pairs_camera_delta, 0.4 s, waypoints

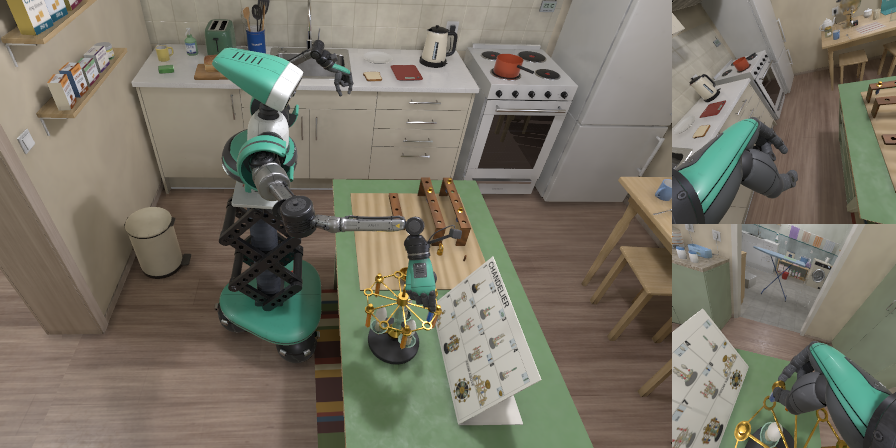R 262 218 1195, 29 76 57, -17 63 -75, 1, tips 16 36 124, 16 59 125, 7 45 62, -10 43 56, -22 41 51. L 39 -586 1962, 10 86 50, -85 34 -41, 16, tips 15 -25 124, 15 -69 126, 6 -43 74, -10 -40 66, -22 -39 59. Base. Camera 1278, 4 -73 -68

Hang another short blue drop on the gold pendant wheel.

R: position x=+1 y=+17 z=+17 rotation rx=-0.5 ry=-0.1 rz=+0.1 grip=-1 thumb thumb_x=+2 thumb_y=+10 thumb_z=-3 index index_x=+2 index_y=-12 index_z=-4 middle middle_x=+0 middle_y=+0 middle_z=+0 ring ring_x=+0 ring_y=+0 ring_z=+0 little little_x=+0 little_y=+0 little_z=+0 | L: position x=+0 y=+0 z=+0 grip=+1 thumb thumb_x=+0 thumb_y=+1 thumb_z=+0 index index_x=-1 index_y=+0 index_z=+0 middle middle_x=+0 middle_y=+0 middle_z=+0 ring ring_x=+0 ring_y=+0 ring_z=+0 little little_x=+0 little_y=+0 little_z=+0 | base forward=+0 left=+0 turn_left=+0.0
